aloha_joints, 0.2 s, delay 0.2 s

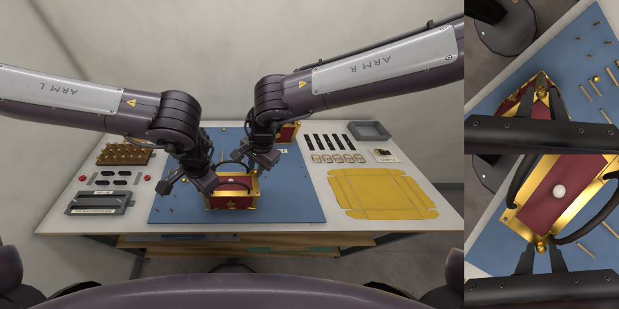R joints 131 18 -129 112 -53 27 -136, 435 -76 144, 0 0 -100, 70 71 0, 24. L joints 120 30 -111 127 -70 18 140, 359 86 144, 0 0 -100, 70 71 0, 24. Torso joints 741. Base. Head 0 50. Camera 133 0 588, 64 0 -77, 0 -100 0
[2.103, 0.526, -1.943, 2.212, -1.224, 0.307, 2.449, 0.22, 2.290, 0.317, -2.256, 1.959, -0.929, 0.470, -2.372, 0.21, 0.741, 0.000, 0.000, 0.000, 0.001, 0.872]

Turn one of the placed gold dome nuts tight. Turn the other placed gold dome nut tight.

[2.113, 0.520, -1.958, 2.210, -1.209, 0.312, 2.144, 0.00, 2.254, 0.342, -2.214, 1.952, -0.985, 0.452, -2.089, 0.00, 0.741, 0.000, 0.000, 0.000, 0.001, 0.871]
